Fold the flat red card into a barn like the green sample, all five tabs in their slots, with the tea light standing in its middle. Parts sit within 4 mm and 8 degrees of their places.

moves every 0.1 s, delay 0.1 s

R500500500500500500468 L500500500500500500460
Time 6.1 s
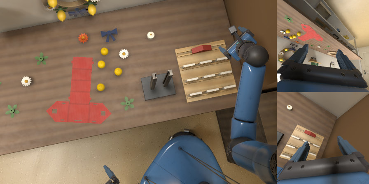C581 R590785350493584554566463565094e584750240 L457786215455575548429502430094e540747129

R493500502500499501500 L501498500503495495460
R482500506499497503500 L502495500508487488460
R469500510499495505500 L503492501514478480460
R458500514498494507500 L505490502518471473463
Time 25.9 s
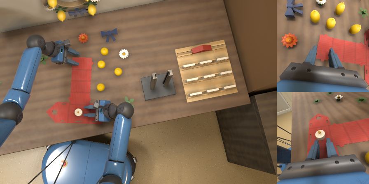C581 R434848283417556504504499600026e470800203 L424844346557582492496493400041e375775276

L498508502
hold
L500501500
hold
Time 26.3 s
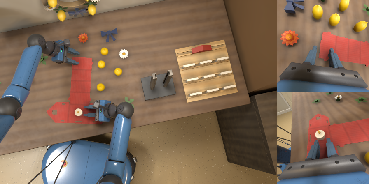C581 R434848283417556504504499600026e470800203 L423847347557582492496493400041e375773277

hold
hold
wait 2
L501501502
hold
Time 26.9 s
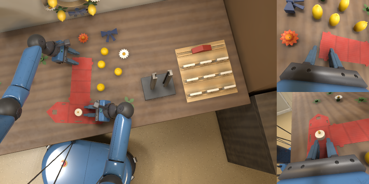C581 R434848283417556504504499600026e470800203 L423847347557582492496493400041e375773278

hold
hold
L499503493
L498504487500499500500
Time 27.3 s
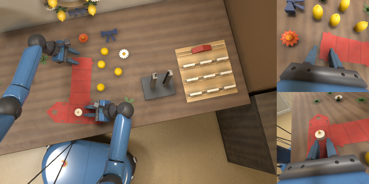C581 R434848283417556504504499600026e470800203 L423848346557582492496493400041e375775276

L499497489500499499500
L500487493500500497500
L500484490499500492500
L500483488498500487500
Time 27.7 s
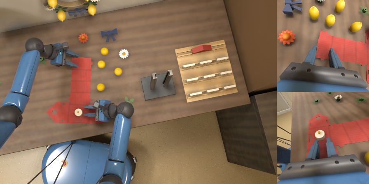C581 R434848283417556504504499600026e470800204 L422843342562578494497494400042e372781269

L501485485498499484500
L501487484499499483475
L500493487499500482500
L500498493499499483500
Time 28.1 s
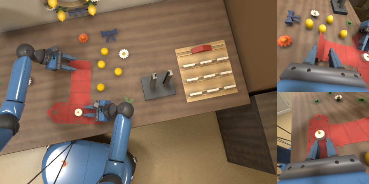C581 R434848283417556504504499600026e470800203 L422837336579561494497494400039e367786262

L500501497499499490500
hold
hold
L501500500500500500484
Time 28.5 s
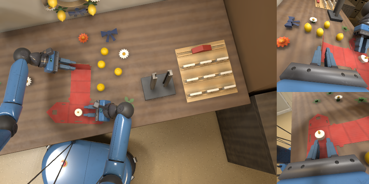C581 R434848283417556504504499600026e470800203 L422838335584553494497493400016e366787262

hold
hold
hold
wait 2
L500500496514500500500
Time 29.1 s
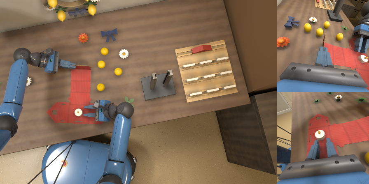C581 R434848283417556504504499600026e470800203 L422838335584553494497493400002e366787261

L500499490528500500500
L499495489528500499500
L499489490522500499500
L500480489517500500500
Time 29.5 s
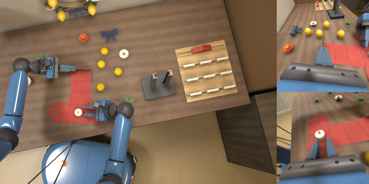C581 R434848283417556504504499600026e470800203 L422836331585551512497528404002e365795243

L500471485514500500500
L500463477515500500500
L500459467518500500500
L500460458519500499500
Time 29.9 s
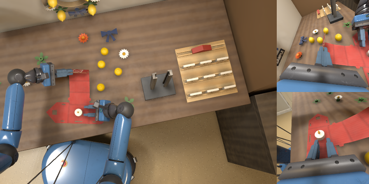C581 R434848283417556504504499600026e470800204 L422821322585546525497551414002e363800225

L500465452519500499500
L500474448520501499500
L500483445522501499500
L501493443525501499500
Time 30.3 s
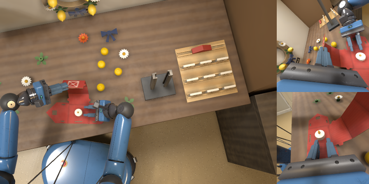C581 R434848283417556504504499600026e470800203 L421807301585535539498576434002e360798196

L501501444528501499500
L501508452527501499500
L501513463524501499500
L501515470522501499500
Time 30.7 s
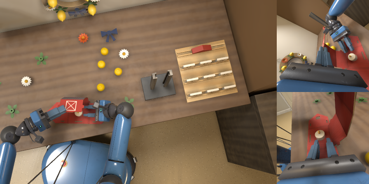C581 R434848283417556504504499600026e470800203 L420808278585516549499595470002e352788170

L501514476518501499500
L501509485510501500500
L502499501497501500500
L502491516486501500500
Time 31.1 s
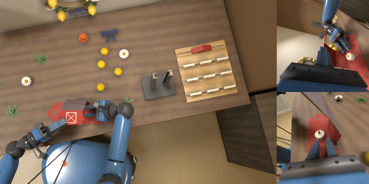C581 R434848283417556504504499600026e470800203 L420812269585505552500600491002e348785166

L502487526479501500500
L502487531476501500500
L502489534474501500500
L502492540470501500500
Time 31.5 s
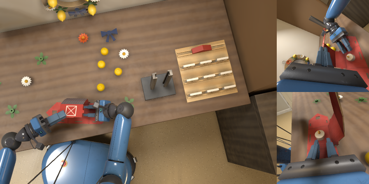C581 R434848283417556504504499600026e470800203 L421806280586522547498592460002e355792177

L501493546466500500500
L501498550463500500500
L502505555461500500500
L502511557459499501500
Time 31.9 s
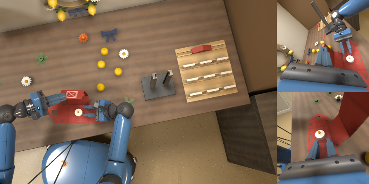C581 R434848283417556504504499600026e470800203 L421804301586543529497559419002e362800213

L501517552461499501500
L501519543467499501512
L501512524481499501500
hold
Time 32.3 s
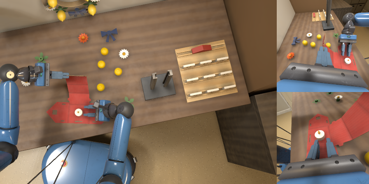C581 R434848283417556504504499600026e470800203 L422811321585553502497509400002e365796243

L500500500
L499500500501500500522
L492501501500500497500
L485502502499500493500
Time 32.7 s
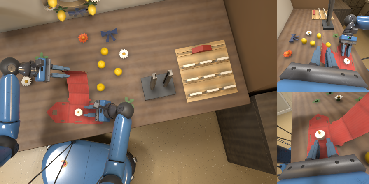C581 R434848283417556504504499600026e470800203 L421811321585553502497508400034e364796242

L480507502499500490500
L478512501497501487488
L484521499488499486500
L492527499480498487500
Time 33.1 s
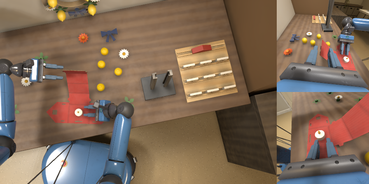C581 R434848283417556504504499600026e470800203 L412815322593537499498503400036e361795243

L497524497474498489500
L499516497471497492500
L501511496470497494500
L501508496471498494500
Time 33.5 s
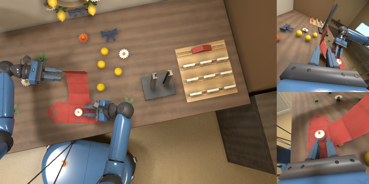C581 R434848283417556504504499600026e470800203 L411824320598520491500463407024e360793248

L501507496476498495500
L501505498482499497500
L501502500490500499500
hold
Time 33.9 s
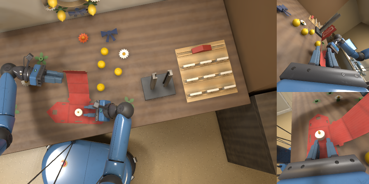C581 R434848283417556504504499600026e470800203 L411827319599511488498435424024e359792251

L500501500
hold
hold
hold
L501503504498500500500
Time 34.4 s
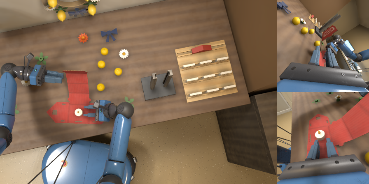C581 R434848283417556504504499600026e470800203 L411827318599511488498434425024e359792251

L503505506496500500500
L510503504
L517501502499500500485
L517501500
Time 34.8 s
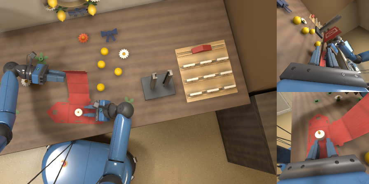C581 R434848283417556504504499600026e470800203 L415828320599510488498432427024e361791254

L514500500501500500500
L508496497506500500500
L502492492513500500500
L500487484524500499500
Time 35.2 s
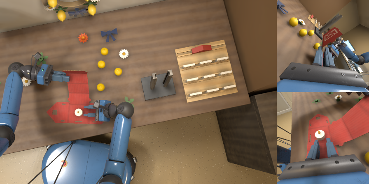C581 R434848283417556504504499600026e470800203 L419826318599512489498439420007e362793249

L500483477532500499500
L500484473536499497500
L499486473538499494500
L499490473538500492500
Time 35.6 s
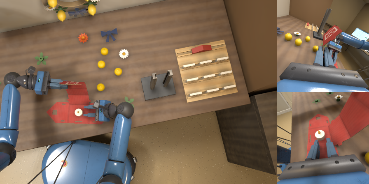C581 R434848283417556504504499600026e470800203 L419819307599511496497489401007e362799230

L500494473537501491500
L500497474536502490500
L499499476536503491500
L500502477536504492500
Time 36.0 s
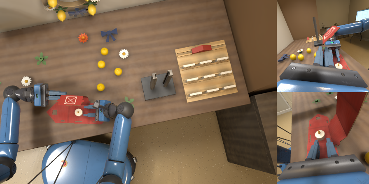C581 R434848283417556504504499600026e470800203 L418817295600499496497544410008e362800219

L500504478536505492500
L500507480536506493500
L500508482535507494500
L500509484534508495500
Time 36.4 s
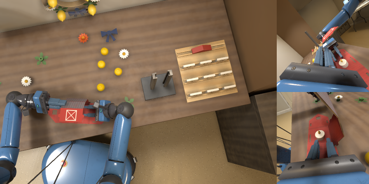C581 R434848283417556504504499600026e470800203 L418820285599492485499584446008e362800218

L500509487534508496495
L500509489534508497500
L500510491533508499500
L500510493532506500500
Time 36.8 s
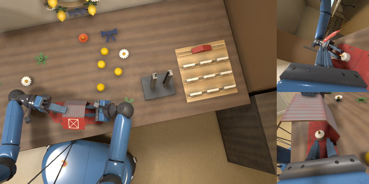C581 R434848283417556504504499600026e470800203 L418824280596499471500600494002e362800221

L500510494532504500500
L500510496531502500500
L500509498529501500500
L500508500525501500500
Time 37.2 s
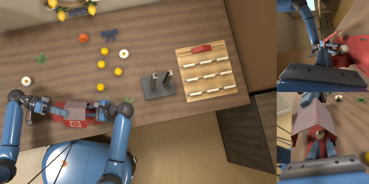C581 R434848283417556504504499600026e470800203 L418828278595512471501592540001e362800218

L500506502521501500500
L500504502515501500500
L500503502510500500500
hold
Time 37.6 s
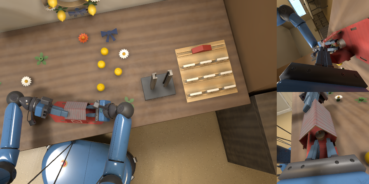C581 R434848283417556504504499600026e470800203 L418830278595517475502579561001e362800216

hold
L500500501504500500500
L500501501507500500500
L500501499506500500500
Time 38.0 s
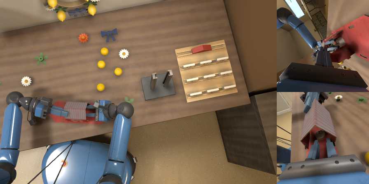C581 R434848283417556504504499600026e470800203 L418830278595519476502575566001e362800215

L500502498505500500500
L500502498504500500500
L500502498504500500500
L500502498504500500500
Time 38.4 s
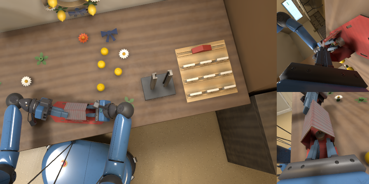C581 R434848283417556504504499600026e470800203 L418831277595520477503570571001e362800213

L500502498504500500500
L500502499
hold
hold
R503501498 L501501500
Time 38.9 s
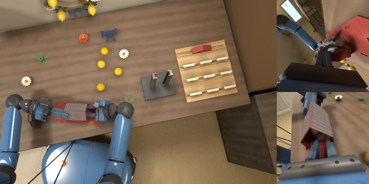C581 R434848283417556504504499600026e470800203 L418831277595520478503568573001e362800212

R509496498500499498500 L501501501
R521493498504496496500
R532492497509491492500
R532493496515485488500 L500501500
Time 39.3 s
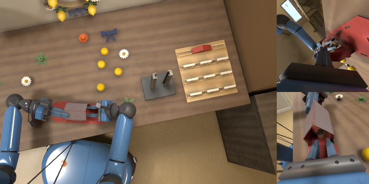C581 R441846282420560503500495600026e470800203 L418831277595520477503568573001e362800213

R527495497519481486500
R522496497520479485500
R519497497519479485500
R516498497519478485500
